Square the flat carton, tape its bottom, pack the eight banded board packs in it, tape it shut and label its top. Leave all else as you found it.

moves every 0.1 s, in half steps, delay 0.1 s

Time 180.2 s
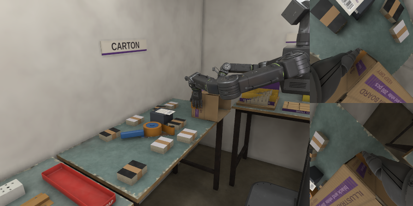C517 R609592617434527430494591541023t546587562i523620581m504625589r485621583l467603571e716560632 L572592569551528582541409505022t547413562i523380582m504375590r486380585l466398574e583555462

R563528452571500593500 L566526452575504592500r500498497
R551536452570496592500 L562536462574506588500m500498497r499498497e577596402
R542544454567494592500 L555544469572506586500
R536552457565494588500 L546554472571504585500
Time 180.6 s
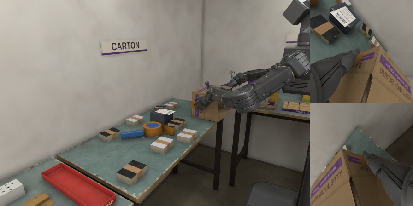C517 R617597611423516439454552572025t546587562i523620581m504629586r485621582l467603571e736568626 L581597563541516590581447473024t547413562i523379581m504372586r485380584l466398573e594568444

R526554461557498574500 L539554482561500572500l501500500
R514552466543502556500m500500499 L535552495545498557500
R498538470528504535500 L528538508526496533500
R488524475 L522524518513496515500l500500499
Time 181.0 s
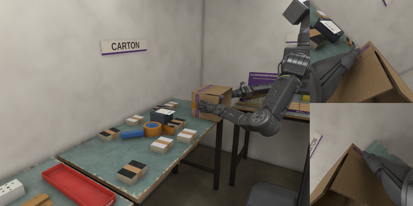C517 R620604605420504440440511580025t546587562i523620581m504628586r485621582l467603571e742589607 L587604562539504592592489462024t547413562i523379581m504371585r485380584l468399575e615590443

R485510480 L516510518
R490504485499502499500 L510500515
R489482492487500488500 L503476514491498489500m500499500r500499498
R501502501500500500500i499499501 L497500497500500500500l499496496
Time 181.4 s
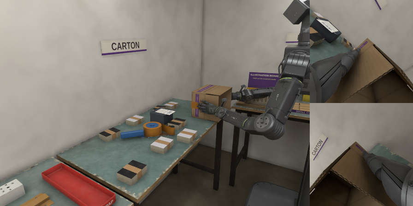C517 R619604603419503441442510581026t546587562i523621580m504631583r486623581l467603571e740592604 L589604565537503593593490463025t547413562i523379581m504370584r485378582l468400576e617593446

Ri499499502m499497504 L496506493m500502502l499496495
Lm500502503r501503503
Lm500501500r500499497
Lr500498496l500501500
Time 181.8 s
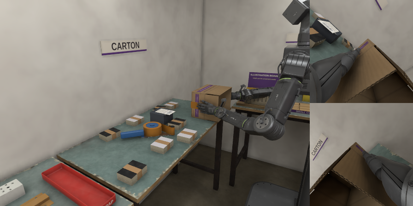C517 R618604604419503441442507581025t546587562i522621582m503629585r485621582l467603571e740592603 L588605563537503593593492463024t547413562i523379581m504371586r486381585l467398573e618593445

R501494501500500500500 Lr500497495
R501488504 Lr500498495
R502482507m501499502 Lr499498495l499497496
R502482507m501500501 Lr499499497
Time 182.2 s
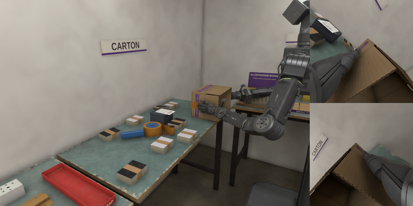C517 R618603604419503441442507581025t546587562i522620582m503628586r485621582l467603571e741592604 L588605564537503593593492463024t547413562i523379581m504371585r486379582l467400576e618594445

Ri500500499m500500499 Lm500500501r499500500
Lr500500501
hold
Rm500499500 Lr500500501
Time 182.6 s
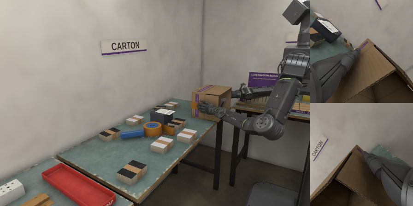C517 R618601605419503441442507581024t546587562i522620581m503627589r485621582l467603571e741591605 L588605564537503593593492463025t547413562i523379581m504371585r485378581l467399574e618593445

R500498500493500493500 L499498499499500499500
R494492506475498471500m500502498 L490496499496500493500
R495492509464498457500m500503496 L484494496494500492500
R496494510471500464500 L486494497496500493500
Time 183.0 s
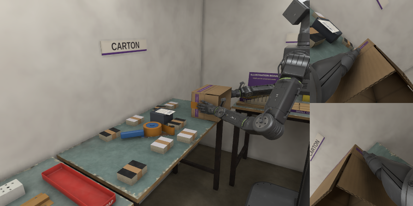C517 R618601606420506440443522579024t546587562i522620581m504627589r485621582l467603571e740585612 L587605564537503593592489463025t547413562i523379581m504371586r485378582l467399574e616592445

R500498503484500479500m500503496 L494498500
R497498492m500503497 L507498507
R491496483 L513496512
R488496483m500503496 L514496514
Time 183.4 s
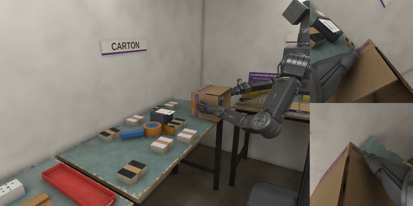C517 R617600605421509440445533577025t546587562i522620581m504629586r485621582l467603571e738581616 L587605565537504593592487463025t547413562i523379581m504371585r485378582l467399574e615591445

R488488489496500496500m500501498 L510486513497500494500m500500499
R486468495486500483500i500499501m500500499 L503464511487500482500m500502502
R482446502474498469500i500499501m500498502 L496442510477502469500
R475436509465498455500i500498503 L489432512465502455500i500502502m500502503
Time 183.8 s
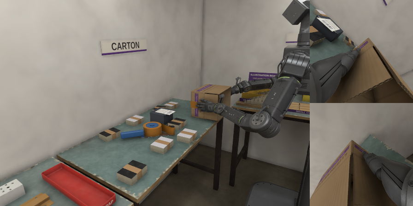C517 R614597605421512440449542575027t546587562i522622579m503632581r485624579l467603571e735577620 L587600566537506593591477466026t547413562i523378580m503369582r485377580l467398573e610588446

R468436516458496446500i500497504m500496506 L482432513457502444500r501502503
R461444521451496436500m500495506r500497504 L475438517449500434500i500502503m500504504r501503503l500498497
R454452525445494430500i501498503 L466448520445500430500m501504505
R447468526441494426500i501498503m501497504r500497504 L461462526442502425500i500502503m501505506r501502502l500500499
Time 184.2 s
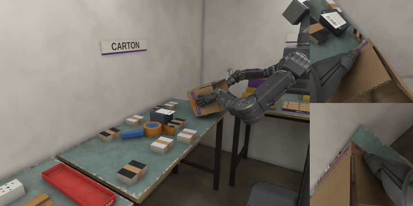C517 R608589610426523436470574560026t546587562i522621581m503630584r485623581l467603571e723564630 L582591569539517591577440478026t546413562i522379581m503369583r485377581l467398573e592569450

R443484528439492425500m501495505 L455478529442502422500m501504505r501503503
R440508528439494425500e347474494 L454496533442502422500i500503503m500505505r501503503l500501500
R440526525439494428500i500498502m500495505r500499501e340466482 L454512536446502423500l499498497
R442544522444496432500i500498502r500499501e335454469 L457530536451502427500m500504505r500503504
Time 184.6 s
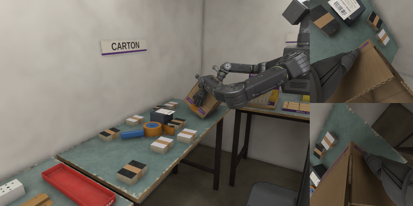C517 R599590615439529426507595531026t546587562i523621581m504630584r485622582l467603571e700559631 L573591574548527584543410504024t546413562i523380582m504371585r486379582l467400575e584561465

R451550516451496442500i500498502e338440458 L464538532458502437500i500501501m500504505r500503504l499497496e491482625
R462544511464498457500i500498502r500498502e361434454 L476536524468502453500i500501501r500503504l500497496e496480605
R475536503474498469500r500497503e376430447 L485528519478502465500r500503503e500480583
R480520506484502482500i500497504m500494507e396438447 L490526516484500473500l500498496e506486572
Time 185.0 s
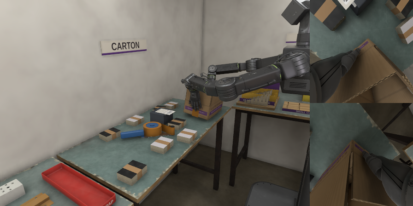C517 R594599617451527417537593509027t546587562i523622579m504631583r485623581l467603571e677549624 L568597577557529577515404525026t546413562i523379581m503369583r485377581l467398574e583557482

R485506510i500496505r500496504e420452453 L493522516490500479500i499502502l499498497e508490563
L497516511495498485500r500504504l500501500
Ri500497503m500493508 Lm501506507
Ri500497503m500493508r500496504 L506500506r500504505
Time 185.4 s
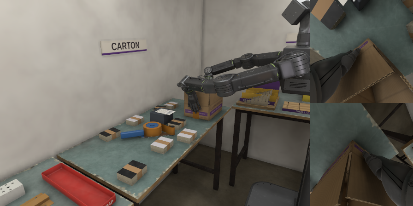C517 R592600620451528417541591506026t546587562i523621581m504630584r485621582l467603571e668542619 L566600578559528575506405531025t546413562i522379581m504370584r485378582l467399575e584556489

Li500502502m501506507r500504505l499497496
Ri499497503r500497503 Li500502503m500506506
Lm500505506r500503504l499497495
R497500489496502501500 L507500507
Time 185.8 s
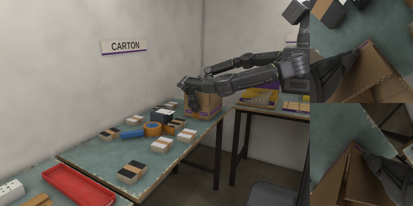C517 R592600620451528417541591507025t546587562i523620582m503629585r485621582l467603571e668542619 L566600578559529575506405531025t546413562i523379581m504370584r485378582l467398574e584556489

R496506487494504500500r500498503e478506482 L509504508506500497500i499502502m500508507l500498498
R496506487m501494506e476504479 L510506510m500509509r500506506l500501500e503502511
Ri500497503 Lm501509508r499504504l500501500
Ri500497504 Li500502502m501508507r500506506l500499499
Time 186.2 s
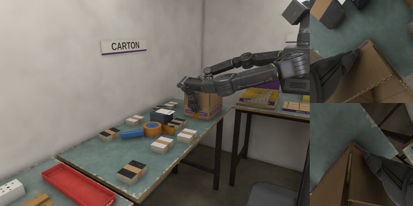C517 R592601620451528417542590506026t546587562i522621581m504630584r485622581l467603571e666541617 L566601579560529575507405531024t546413562i522380581m503371585r485379582l467399574e584555490

Rm500491509 Lr500503503
Lm501507507r500503502
Lm501505506l500500499
Rm501491509 L509500505507498496500
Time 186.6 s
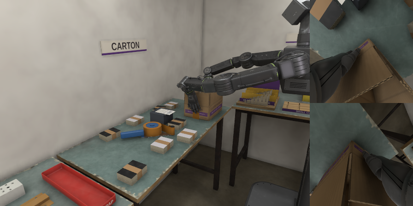C517 R592601620451529418543590506026t546587562i522621581m503630584r485622582l467603571e665541617 L566601579560529575507405532025t546413562i522380581m503371584r485379582l467397572e584555490

R497500489494502506500i500497503 L504500499508498494500m501506507r501504504
R500502489493502504500 L501500493510496493500m501508509r501503504l500501500
L501500493m501508509l500501501
Lm501508508r500503504l499498497
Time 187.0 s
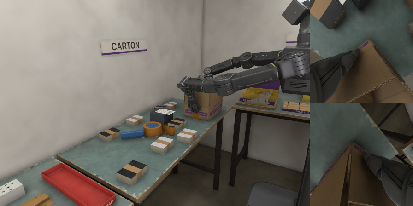C517 R592602620451528417542590505025t546587562i523620582m504629585r485621583l467603571e666542617 L565601578559527576505405530024t546413562i522380582m504371586r485379583l467400575e583555489

R497500489m500491509 Li500501501r500502503l499497496
Lr500501502
Rr500498502 Lr500501501
hold
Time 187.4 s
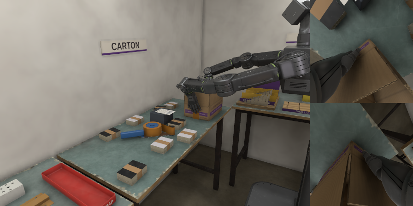C517 R592602620451528417543590505024t546587562i522620582m504629586r485621583l467603571e666542617 L565601577559526576504405529023t546413562i522381583m504372586r485379583l467399574e583556488

R510480498500502511500i500499501 L501478493506500500500r500501501e496484487
R530450512506502525500r500498501e583448566 L494444475509502505500e485460461
R543408516513502535500e622430584 L491404466512502511500i500499499r499500499e479444444
R544370509518500536500i500501499r500501498e632432577 L495372468513500512500m500504504r499498497e479434441
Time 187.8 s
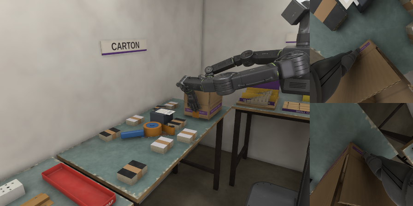C517 R595596621448526418534594508021t546587562i523619583m504622593r485619584l467603571e676535625 L564594575559526577508404527020t546413562i522381583m505377592r486382586l467399574e581550483

R537344499520500534500i500502498m500503497e616432553 L501354473512500511500m499497498e484422451
R530336492520500531500m500507493r500503498e597430532 L502348480510500510500i500499499m499494494r500497496e491418463
R521364493516500524500m500507493r500502499e570440517 L501374484507500510500m499494494e492430476
R514416494m500505495 L501420490l500501501e496454490
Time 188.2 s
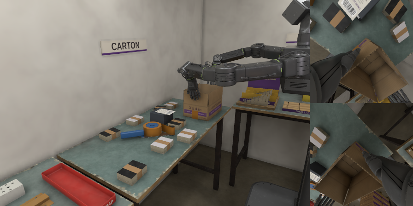C517 R600571622443525422517597519024t546587562i523621581m504626588r485622582l467603571e694523633 L564571571557526578514403521023t546413562i523380581m504373588r485381586l467398574e579538475

Ll500498498
R503488500500498503500
hold
Ll500500499
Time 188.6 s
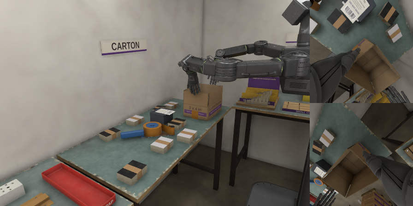C517 R600566622443525422514597520025t546587562i523621581m504629586r485622582l467603571e696521633 L564566571557526578515403521024t546413562i523380581m503371586r485381586l467397572e579535474

Ll500500499
hold
R501500496 L503498497
R501500496
hold
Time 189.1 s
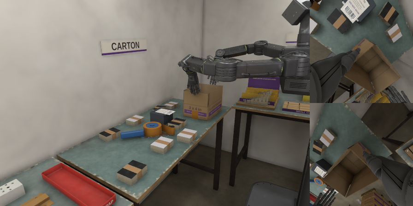C517 R601566621443524421514597520025t546587562i523621581m504629586r485622582l467603571e696521633 L564566571557526578515403521024t546413562i523380581m503371586r485381586l467397571e579535474

hold
R503498497
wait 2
Lt504502501
Lt520518508i498503503m500502502
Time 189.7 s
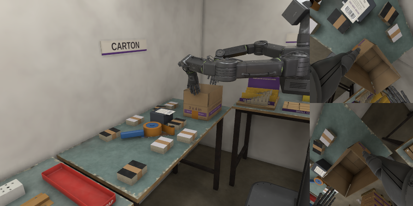C517 R601566621443524421514597520025t546587562i523621581m504629586r485622582l467603571e696521633 L564566571557526578515403521025t547413563i523380581m503371586r485381586l467397571e579535474

Lt525546522i497507506m500508504r501499498l501499500
Lt507574532i496509507m500513504r503505502l504499500
Lt470589527i497507506m500512502r504507502l506498499
Lt446577508i498504503m500510500r503510503l506499499
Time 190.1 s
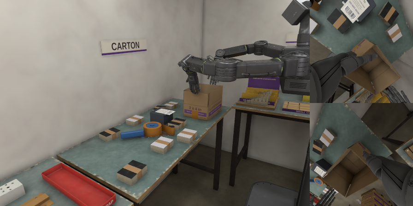C517 R601566621443524421514597520025t546587562i523621581m504629586r485622582l467603571e696521633 L564566571557526578515403521080t561481595i519388588m504384591r488386589l470395571e579535474

Lt453547495r501502499
Lt474524490r500500499
Lt490510494
Lt496504496
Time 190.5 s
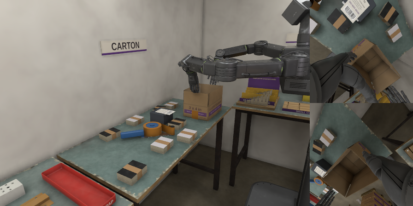C517 R601566621443524421514597520025t546587562i523621581m504629586r485622582l467603571e696521633 L564566571557526578515403521080t515530591i518390590m504390591r489389588l474395570e579535474

Lt497501498
Rt507496502i499499501
Rt523475512i498496503m500498501r501499501 Lt500500499
Rt522445526i496492506m500490505r502498502l502501500
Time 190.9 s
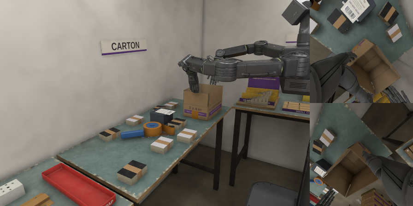C517 R601566621443524421514597520029t555582565i522619583m504628586r485622582l467603571e696521633 L564566571557526578515403521080t512531589i518390590m504390591r489389588l474395570e579535474

Rt497420533i496491507m499485505r503493504l505501499
Rt458411521m499486503r503493504l506502498
Rt445434506l505502498
Rt461463495r501498501l503501499
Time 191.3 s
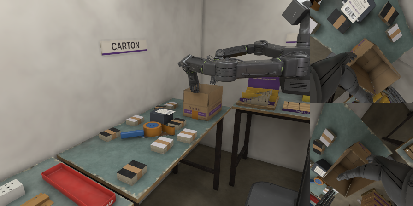C517 R601566621443524421514597520081t534487599i518610589m503612591r489614587l473605569e696521633 L564566571557526578515403521080t513531588i518390590m504390591r489389588l474395570e579535474

Rt481482491r501497501
Rt493491492
R504498499501500501500t495495495 L501498496500502500500
R517500503514486508500t498498498 L494508466503518511500e500492486
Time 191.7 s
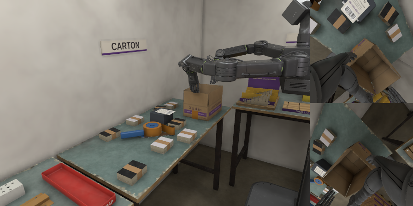C517 R601566621443524421514597520081t514470590i518610590m503611591r490611588l474605569e696521633 L564566571557526578515403521080t513531588i518390590m504390591r489389588l474395570e579535474

R533500506530468521500t499499499 L482520427506540528500e499482463
R547500509544454529500 L473528393509558542500
R555498509550448534500 L468532378509566548500
R558498509553444534500e538500509 L469534373509568551500e509472436
